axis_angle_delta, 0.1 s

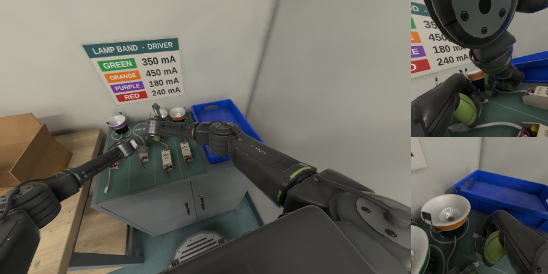R 635 -78 902, 48 -4 -88, -5 -100 2, 0, tips 17 34 106, 19 55 108, 6 45 63, -10 41 56, -22 42 51. L 629 -9 917, 20 -69 -70, -66 43 -61, 0, tips 21 -44 80, 17 -49 125, 6 -43 75, -10 -40 66, -22 -39 60. Base. Head -20 48. Camera 93 -24 1446, 63 -22 -74, -34 -94 0

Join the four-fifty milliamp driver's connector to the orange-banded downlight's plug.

right position: 0.1 0.0 -0.3; rotation: 0.33 0.94 0.09 0.2; gripper: 0.0; thumb: 0.2 1.6 -0.9; index: 0.3 -1.5 -1.0; middle: 0.0 0.0 0.0; ring: 0.0 0.2 -0.1; little: 0.0 0.0 0.0
left position: 0.0 0.0 -1.7; rotation: 0.84 0.51 0.17 1.6; thumb: 0.1 0.0 0.0; index: 0.0 0.3 -0.1; middle: 0.0 0.0 0.0; ring: 0.0 0.0 0.0; little: 0.0 0.0 0.0
base: 0.0 0.0 0.0
